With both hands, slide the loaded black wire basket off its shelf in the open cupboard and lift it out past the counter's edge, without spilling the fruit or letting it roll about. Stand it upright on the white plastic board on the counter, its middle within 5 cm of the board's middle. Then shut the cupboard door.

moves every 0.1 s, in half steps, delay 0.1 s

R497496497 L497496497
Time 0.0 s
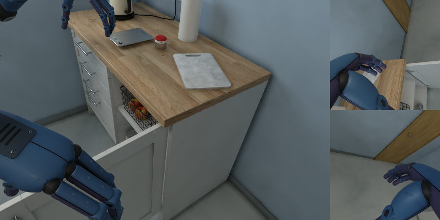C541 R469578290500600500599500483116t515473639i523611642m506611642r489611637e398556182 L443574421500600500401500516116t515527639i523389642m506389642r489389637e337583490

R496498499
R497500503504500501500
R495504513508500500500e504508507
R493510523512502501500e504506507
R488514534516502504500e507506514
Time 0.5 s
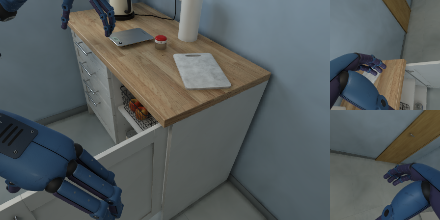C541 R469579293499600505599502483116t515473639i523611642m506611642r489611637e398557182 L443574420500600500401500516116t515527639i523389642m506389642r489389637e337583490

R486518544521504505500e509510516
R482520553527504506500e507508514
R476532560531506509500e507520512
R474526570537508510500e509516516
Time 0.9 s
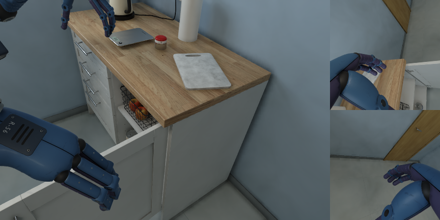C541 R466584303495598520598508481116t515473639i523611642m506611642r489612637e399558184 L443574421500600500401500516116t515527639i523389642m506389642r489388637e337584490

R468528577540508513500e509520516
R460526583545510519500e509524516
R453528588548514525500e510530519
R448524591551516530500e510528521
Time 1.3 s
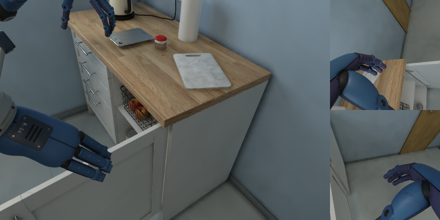C541 R458590322487587548594525479116t515473639i523611642m506611642r489612637e400561186 L443574421500600500401500516116t515527639i523389642m506389642r489388637e337583490

R445518594552518534500e510526521 L498494500
R439514595553520539500e511528525
R436514592555524548500e509534523
R435504588555526554500e509532525
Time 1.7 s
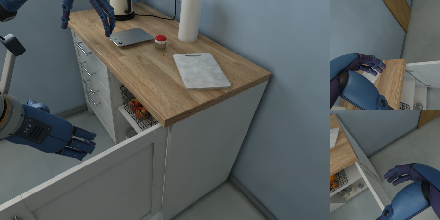C541 R447593343477559578581556482116t515473639i523611642m506611642r489612637e402566189 L443574421500600500401500516116t515527639i523389642m506389642r489388637e337583490

R434498583554526562500e509530525
R435496579552528567500e508536527
R440494574549528573500e508538527
R442490565548528579500e506538526
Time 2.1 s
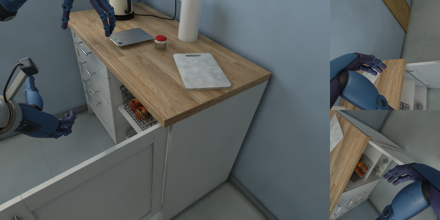C541 R434591362478514597544590497116t515473639i523611642m506611642r489612637e403572193 L443574421500600500401500516116t515527639i523389642m506389642r489388637e337583490

R448492558544528584500e506540526
R453490551541528589500e506540528
R459494544540526593500e505540530
R465498537538526595500e504540528
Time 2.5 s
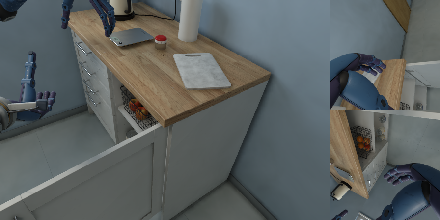C541 R425587375503476597486596524116t515473639i523611642m506611642r489612637e404579197 L443574421500600500401500516116t515527639i523389642m506389642r489388637e337583490

R470502532533524596500e504538528
R471508526531520597500e502544527
R477512521529518597500e500548527
R479516518529516595500
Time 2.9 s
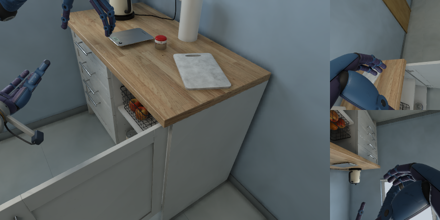C541 R422589381540469586436558550116t515473639i523611642m506611642r489612637e405584201 L443574421500600500401500516116t515527639i523389642m506389642r489388637e337583490

R480520514528516593500e498550526
R481526512526514590500e498542526
R483528510525512588500e499538524
R484530507524512583500e497542524
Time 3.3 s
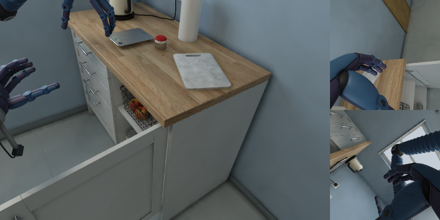C541 R420595384564489576423496564116t515473639i523611642m506611642r489612637e405591206 L443574421500600500401500516116t515527639i523389642m506389642r489388637e337583490

R485532505523512579500e497540522
R483530504524512573500e497534522
R485532503523512569500e497530520
R486530499521510562500e497524520
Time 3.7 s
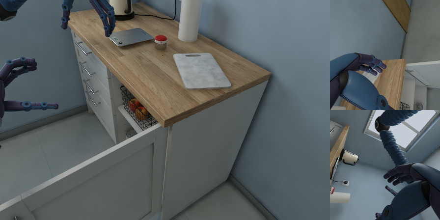C541 R417604385569516570446446565116t515473639i523611642m506611642r489612637e404598209 L443574421500600500401500516116t515527639i523389642m506389642r489388637e337583490

R486530499518510557500e498524518
R486526499517510551500e498520518
R488522499516510545500e500518518
R490520498514508538500e499516514
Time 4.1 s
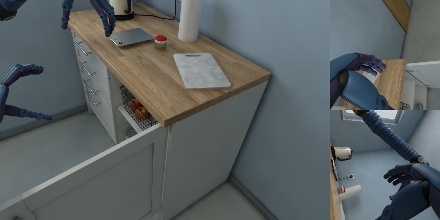C541 R415612385563535569482420558116t515473639i523611642m506611642r489612637e404603212 L443574421500600500401500516116t515527639i523389642m506389642r489388637e337583490

R490518498511506531500e499514514
R493512496511506525500e499508512
R493510496508506520500e499508512
R495506497505504513500e500506510
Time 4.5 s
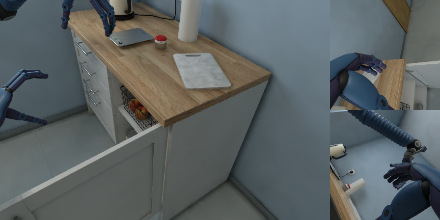C541 R413616385559542569499415552116t515473639i523611642m506611642r489612637e403605214 L443574421500600500401500516116t515527639i523389642m506389642r489388637e337583490

R494502499503502507500
hold
R499496498
hold
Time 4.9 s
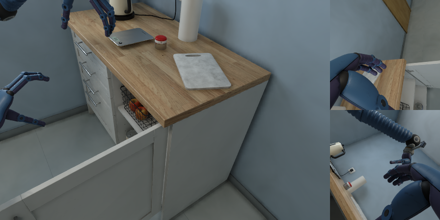C541 R413617385558544569504414551116t515473639i523611642m506611642r489612637e403606214 L443574421500600500401500516116t515527639i523389642m506389642r489388637e337583490

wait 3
R496496499
R495494497
R495492497
hold
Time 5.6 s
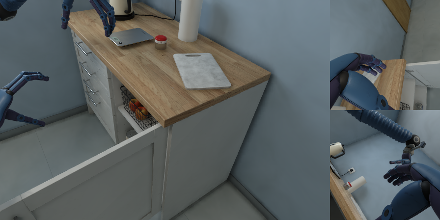C541 R413616384558544569504414551116t515473639i523611642m506611642r489612637e403606214 L443574421500600500401500516116t515527639i523389642m506389642r489388637e337583490

hold
hold
R488512497504500501500t500503501i500497500m500497500r500497500 L494518509501500496500t500497501i500503500m500503500r500503500
R476528499510500502500t500506502i500493500m500493500r500493500 L489540520500498492500t500494502i500507500m500507500r500507500
R467548501516500504500t500508502i500491500m500491500r500491500e459600507 L485568531499496487500t500492502i500509500m500509500r500509500
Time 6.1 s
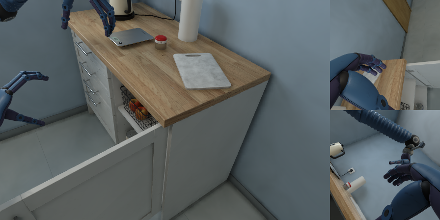C541 R412617384558543570504414550116t515474639i523610642m506610642r489611637e402607214 L443575421501600500401501516116t515526639i523390642m506390642r489389637e337587489

R462556504520502503500t500509501i500490500m500490500r500490500e448614511 L480580541498496483500t500491501i500510500m500510500r500510500
R460566505520508501500t500509502i500490500m500490500r500490500e440622521 L477592546498494481500t500491502i500510500m500510500r500510500
R463570510518512500500t500508502i500490500m500489500r500490500e436618530 L474594549500494482500t500492502i500510500m500511500r500510500
R466572515516516500500t500511500i500490500m500489500r500490500e435608540 L474596549500494482500t500489500i500510500m500511500r500510500
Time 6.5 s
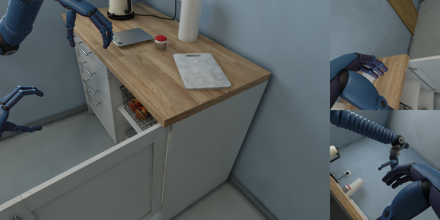C541 R405629385558535573507408539097t515485641i523597642m506597642r490598637e392629215 L441592430512599498402512513097t515515642i523403642m506403642r490402637e330621479

R471572518515520499500t500508503i500497500m500499500r500495500e437594549 L477598548500492482500t500492499i500505500m500505500r500505500
R478572524510522502500t500512501i500493500m500498500r500497500e442582556 L478600544500492482500i500504500m500504500r500504500
R485570527505524503500t500494500i500498500m500497500r500498500e447572562 L478600544500492482500t499496504i500505500m500503500
R491568531501524506500t500495497i500498500e450564566 L478602544500490482500t500505499i500501500m500501500r500501500
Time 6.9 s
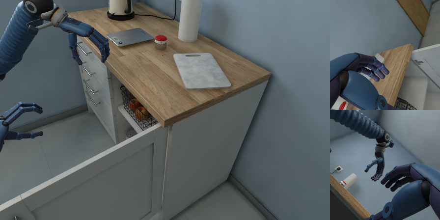C541 R400644389568528568512405528079t515495646i523588642m506590642r490589637e379649224 L437613440526597498404526508079t515506644i523412642m506412642r490411637e312648465

R496568534498524508500t500498497e451558569 L478602542501488480500t500503498i500501500r500501500
R500566535495524511500r500499500e453550571 L480602541501488480500t500501497i500499500
R504564536493524513500e437558570 L484602542500486482500t500497498
R508560535490524516500t500503500e409572567 L488600542502484482500
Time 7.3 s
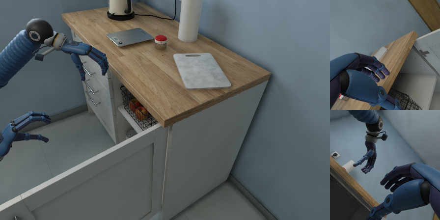C541 R400659396577533555522406526078t515493642i523586642m506586642r490587637e369662237 L433635450539592500408539501080t515509643i523414642m506413642r490413637e293666446

R513558534487522520500t500509503i500494500m500497500e390578567 L490602543502484482500t500498500
R515556532486518524500t500501500i500501500m501500500e396564566 L494600542502482482500t500497501i500503500m500502500
R516554530488514526500t500499500i500502500m500501500e430538562 L500602543504480482500t500484504i499510499m500506499
R518550527489510528500i500503500 L508600545504480484500t500499500i500499500m501500500
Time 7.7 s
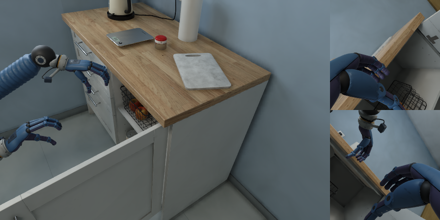C541 R403673402578548540539412529070t515499643i523583642m506585642r490587637e349676250 L432656459550586506414550490076t515505642i523415642m506414642r490413637e281677426

R523550526489508530500 L510598545504480484500m500498500
R523548524488504532500 L514596546503478486500
R522546521491502531500e499494539 L514592544505478487500t500502499
R519536515494500525500e508490527 L514576536505480489500
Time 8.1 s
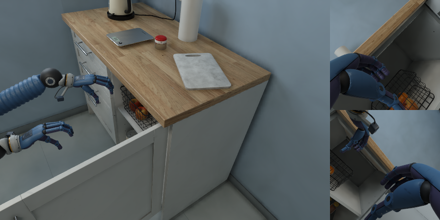C541 R407686408568567531558426533075t515496643i523586642m506586642r490587637e343678260 L435678470558580515422560479074t515503642i523414642m506414642r490413637e280684410

R516528510497498520500e523484516 L510556527504484493500
R507512506e522486509 L505528515
R502502500499500504500e513492505 L501508504500496498500
hold
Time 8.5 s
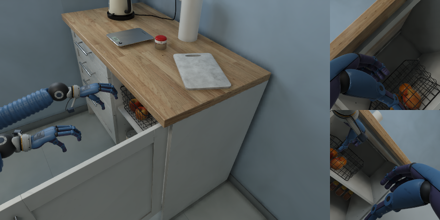C541 R410693410557576529568436535075t515496643i523586642m506586642r490587637e347676263 L437691477560577523428564473074t515503642i523414642m506414642r490413637e284688401

L499494498
hold
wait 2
L498492500
R500496500 L498490500
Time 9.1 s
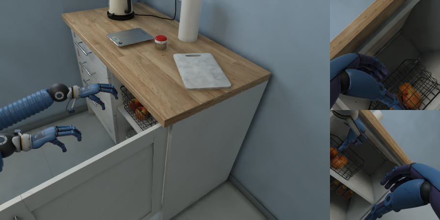C541 R410693410557577529568436535075t515496643i523586642m506586642r490587637e347676263 L437691477560576524429565472074t515503642i523414642m506414642r490413637e284688400

hold
hold
L500496500
L514498511t500496501i500504500m500504500r500504500
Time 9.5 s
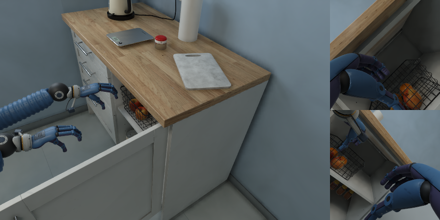C541 R410693411557577529568436535075t515496643i523586642m506586642r490587637e347675264 L438690477560576524429565472074t515503642i523414642m506414642r490413637e285688400

L529502525t500495501i500505500m500505500r500505500
L548508540t500495501i500505500m500505500r500505500
L560514551t500496500i500505500m500505500r500505500
L567522555t500496500i500505500m500505500r500505500
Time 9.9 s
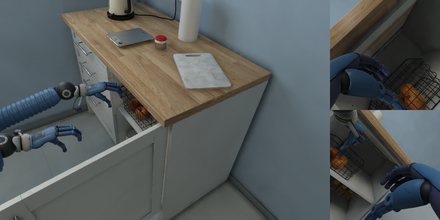C541 R410693410557577529568436535075t515496643i523586642m506586642r490587637e347675264 L447693485560576524429565472063t515498643i523420642m506420642r490419637e293686408

L566528552t500495500i500505500m500505500r500505500
L558538544t500495500i500505500m500505500r500505500
L547544536t500495500i500505500m500505500r500505500
L531548526t500495500i500505500m500505500r500505500e528482537
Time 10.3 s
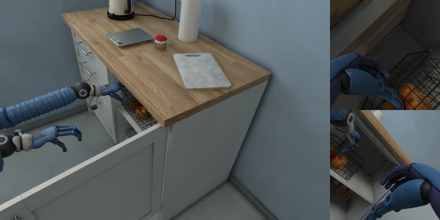C541 R410693411557577529568436535075t515496643i523586642m506586642r490587637e347675263 L459700494560576524429565472049t515490644i523426642m506426642r490425637e302684417

L519546517t500495500i500505500m500505500r500505500e518486531
L509542506t499495500i500505500m500505500r500505500e509488525
L503532503t499495500i500505500m500505500r500505500e503490521
L500516498t500495500i500505500m500505500r500505500e503492515
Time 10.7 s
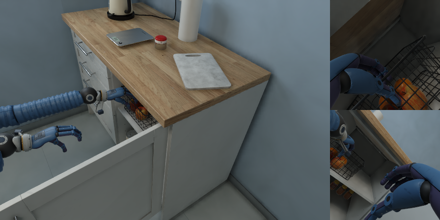C541 R410693410557577529568436535075t515496643i523586642m506586642r490587637e347676263 L463710497560576524429565472035t515483644i523433642m506433642r490432637e306681423

L499504498t500495500i500505500m500505500r500505500e502494511
Lt500495500i500505500m500505500r500505500e502496509
Lt500495500i500505500m500505500r500505500
Lt500495500i500505500m500505500r500505500
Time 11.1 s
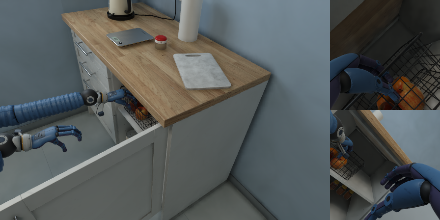C541 R410693410557577529568436535075t515496643i523586642m506586642r490587637e347675263 L463712497560576524429565472021t515476644i523440642m506440642r490439637e306680424

Lt500495500i500505500m500505500r500505500
Lt500501500i500505500m500505500r500505500
Lt500501500i500505500m500505500r500505500
Li500505500m500505500r500505500
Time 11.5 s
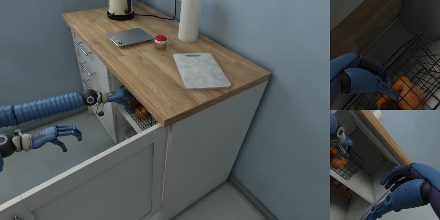C541 R410693411557577529568436535075t515496643i523586642m506586642r490587637e347675263 L463712497560576524429565472014t515475644i523446642m506447642r490446638e305680423

Li500505500m500505500r500505500
Li500500499m500505500r500505500
Li500499499m500505500r500505500
Lt500493500i499505498m500500499r500505500
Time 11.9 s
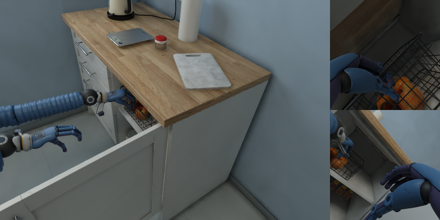C541 R410693410557577529568436535075t515496643i523586642m506586642r490587637e347675263 L463712497560576524429564472010t515476644i523448642m506452642r490451638e306680423

Lt501479499i498512496m500502497
Lt502467497i497518493m500505496
Lt502465496i496518492m500507497
Lt502465495i496519492m500507497r500501500
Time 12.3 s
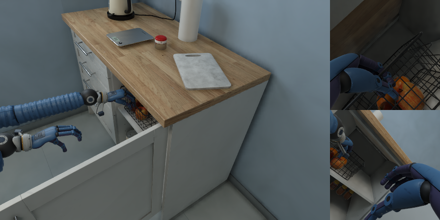C541 R410693410557577529568436535075t515496643i523586642m506586642r490587637e347675263 L463712497559577523428564471005t515471645i523450642m506454641r490455638e306681423

Li496519491
L500494498r500505497
hold
hold
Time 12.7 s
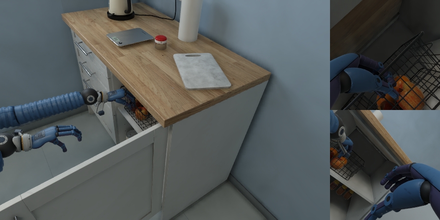C541 R410693411557577529568436535075t515496643i523586642m506586642r490587637e347675263 L463712497559578523428563470004t516472645i525451642m506455641r490457637e307681422

L496494489505504497500
L496494483505506497500
L493494478505508497500
L490494473505508497500
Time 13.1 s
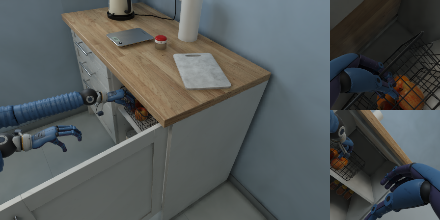C541 R410693410557577529568436535075t515496643i523586642m506586642r490587637e347675263 L462712495559578521427563472004t516472645i525451642m506455641r489457637e304680424

L487494466503510497500
L485494460503512495500
L483494457505514495500
L482494453505514497500e455472545
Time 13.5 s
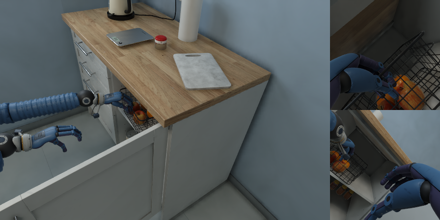C541 R410693410557577529568436535075t515496643i523586642m506586642r490587637e347675263 L460712488561577518426563477004t516472645i525452642m506455641r489457637e299679427

L480494446503516497500e453466551
L477494441503518497500
L475494439503520497500
L474494436503520497500
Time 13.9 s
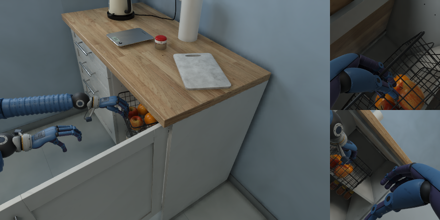C541 R410693410557577529568436535075t515496643i523586642m506586642r490587637e347676263 L455712476562578510424563487004t516472645i525452641m506455641r489457637e287672436

L474494436503520497500
L476492437503520497500
L475492441503520497500
L475490441501520496500
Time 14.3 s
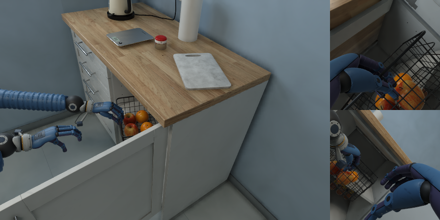C541 R410693411557577529568436535075t515496643i523586642m506586642r490587637e347676263 L450713463563577502423563497004t515472645i525452641m506455641r489457637e280660450

L476490445501520496500
L477490449501518496500
L478490454501516496500t502464494m499505497r501503499
L479490458500514498500
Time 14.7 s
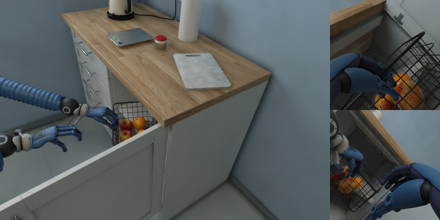C541 R410693411557577529568436535075t515496643i523586642m506586642r490587637e347676263 L445713453563577495423564505004t515473644i525452641m506455640r489457637e279648462

L482490463500514498500
L484490470501512496500
L487490475501510496500
L489490477501508496500t502464495i493518491m500504498r500502499
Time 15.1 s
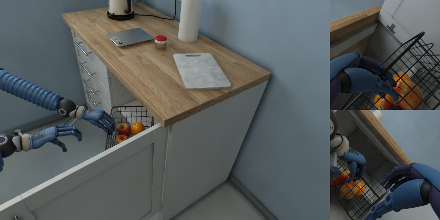C541 R410693410557577529568436535075t515496643i523586642m506586642r490587637e347676263 L442713446562578490423563512003t516472644i525452642m506455640r490457637e281637471

L491490484501506496500
L493492488501506496500
L494492492t503473497i504512495m500504498r500502499
Lt503476498i505510495m501503498r500501499
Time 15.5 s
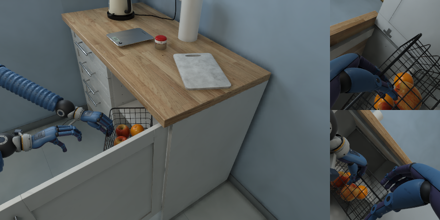C541 R410693410557577529568436535075t515496643i523586642m506586642r490587637e347676263 L441713443562577488424564515003t514472644i516453641m505455641r490457637e282634473

Lt502472497i503513494m500504497
Lt499468496i498515492m500504497r500501500
L499490498t499464495i496517491m500505497
R502498499t500500499i500497500m500496500r500497500 L499490496
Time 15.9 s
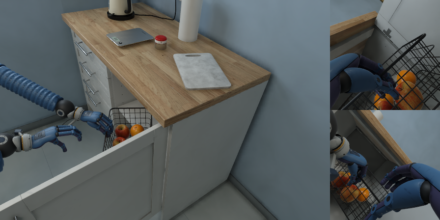C541 R410693411557577529568436535075t515496643i523586642m506586642r490587637e347676263 L441713443562577487424563515003t516472644i522452642m506455640r490458637e283633474

R509498498t500501500i500495500m500495500r500495500 L498490491i498517491
R517498496500498500500t500503500i500495500m500495500r500495500 L495490485500502498500r500500499
R522500495t500505501i500495500m500495500r500495500 L495490478501504496500
R538504494t500505501i500495500m500495500r500495500 L496490474501504496500
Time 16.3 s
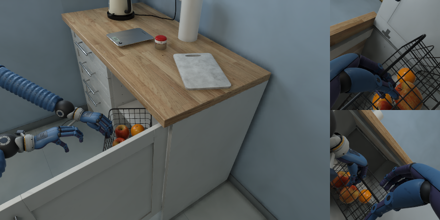C541 R413694410557577529568436536068t515498642i523581642m506581642r490582637e348675263 L440713441561578487424563516003t516472645i523452642m506455640r490457637e282634473

R559510493500496500500t500505501i500495500m500495500r500495500e530480503 L494490474501504496500e517482514
R577518493t500505501i500495500m500495500r500495500e538474503 L495490478501504496500t498465494i496516491r500502499e518478519
R584526493502496499500t500504501i500495500m500495500r500495500e535474508 L496490483499504496500e517478516
R575534495t500504500i500495500m500495500r500495500e525480514 L496492489
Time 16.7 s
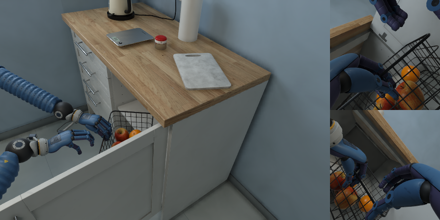C541 R426697409556577530568436537055t515504644i523574642m506574642r490575637e354672262 L440713437561578486424562518003t515472644i524453642m506455640r489456637e282634473

R561542495500498500500t500504500i500495500m500495500r500495500 L496490493499502494500
R544546498t499504500i500495500m500495500r500495500
R529548498t499505500i500495500m500495500r500495500 Lt501465495i496514493r501506497
R517544498t499500500i500495500m500495500r500495500
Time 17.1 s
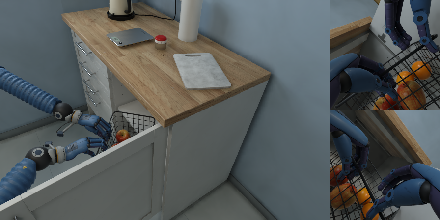C541 R438707409556577531567436538045t516508644i523568642m506568642r490568637e357669264 L440713436561578486424563518004t514472644i524453641m506454641r489454638e282634473

R509540498i500495500m500495500r500495500e496500518
R502524499i500495500m500495500r500495500
R500508498i500495500m500495500r500495500
Ri500495500m500495500r500495500
